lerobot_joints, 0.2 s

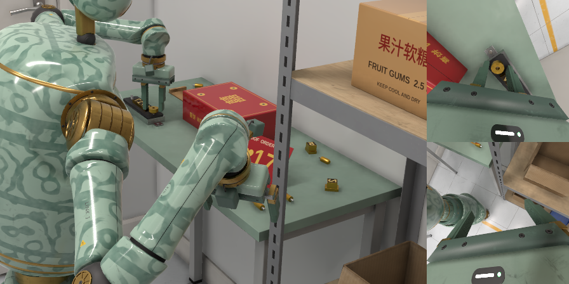R joints -10 57 65 134 -122 137 -75, 324 -387 981, 32 43 -84, 80 -60 0, 110. L joints 98 98 -90 121 -124 103 -133, 366 467 849, -2 -1 -100, -83 56 1, 37. Torso joints 209. Base. Camera -57 -1398 1581, 28 87 -40, 95 -30 2
{"right_j1.pos": -9.6, "right_j2.pos": 57.2, "right_j3.pos": 65.3, "right_j4.pos": 134.5, "right_j5.pos": -122.2, "right_j6.pos": 136.8, "right_j7.pos": -74.8, "right_grip.pos": 100, "left_j1.pos": 97.9, "left_j2.pos": 97.8, "left_j3.pos": -89.8, "left_j4.pos": 120.8, "left_j5.pos": -123.6, "left_j6.pos": 102.7, "left_j7.pos": -132.8, "left_grip.pos": 34, "t1.pos": 208.8, "forward.pos": 0.0, "left.pos": 0.0, "turn_left.pos": 0.0}

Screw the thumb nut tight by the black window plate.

{"right_j1.pos": -9.6, "right_j2.pos": 57.2, "right_j3.pos": 65.3, "right_j4.pos": 134.5, "right_j5.pos": -122.2, "right_j6.pos": 136.8, "right_j7.pos": -74.9, "right_grip.pos": 100, "left_j1.pos": 97.4, "left_j2.pos": 97.7, "left_j3.pos": -89.1, "left_j4.pos": 120.8, "left_j5.pos": -123.7, "left_j6.pos": 103.1, "left_j7.pos": -104.8, "left_grip.pos": 34, "t1.pos": 208.8, "forward.pos": 0.0, "left.pos": -0.1, "turn_left.pos": 0.0}
